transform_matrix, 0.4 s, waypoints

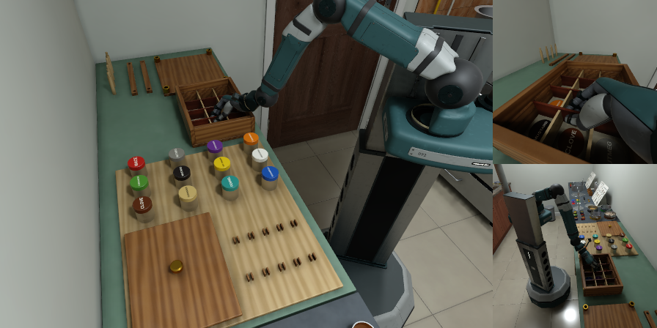R -93 -652 46, 35 -58 -73, -85 -53 2, 2, tips 15 37 124, 24 54 126, 7 54 126. Base. Camera 837 -307 767, -70 -17 -70, -24 97 1
matrix: 0.398 -0.848 0.350 -0.093 -0.615 -0.530 -0.584 -0.652 0.681 0.017 -0.732 0.046; gripper: 0.002; thumb: 0.015 0.037 0.124; index: 0.024 0.054 0.126; middle: 0.007 0.054 0.126
base: 0.000 0.000 0.000

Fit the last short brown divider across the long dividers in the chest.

matrix: 0.398 -0.848 0.350 -0.093 -0.614 -0.530 -0.584 -0.653 0.681 0.018 -0.732 0.045; gripper: 0.009; thumb: 0.015 0.033 0.124; index: 0.024 0.058 0.126; middle: 0.007 0.059 0.126
